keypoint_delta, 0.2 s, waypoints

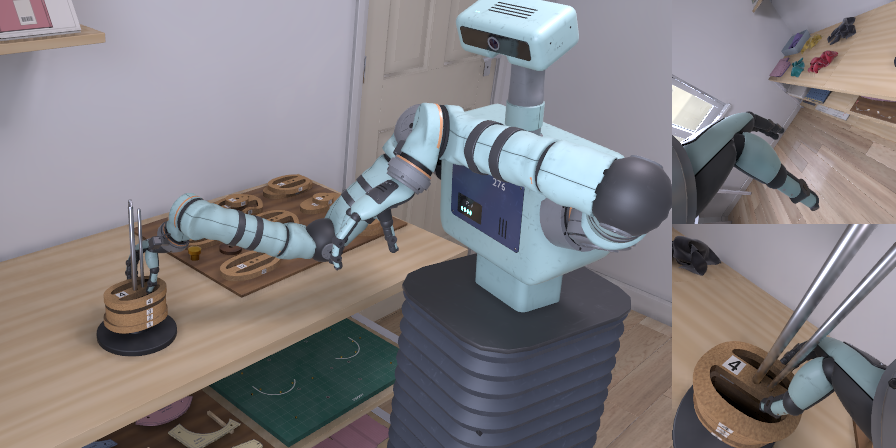R -347 802 1379, -19 96 -20, -73 0 69, 47, tips 12 9 105, 17 70 106, 3 68 106. L 74 512 999, 0 100 0, 86 0 51, 81, tips 13 10 103, 18 -89 104, 3 -90 105. Base. Camera 1668, 3 42 90, 100 -6 0

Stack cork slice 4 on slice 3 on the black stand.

R500508501489500508509501489t501511499i500494499m500496500 L500500500500500500500500500 B499500500
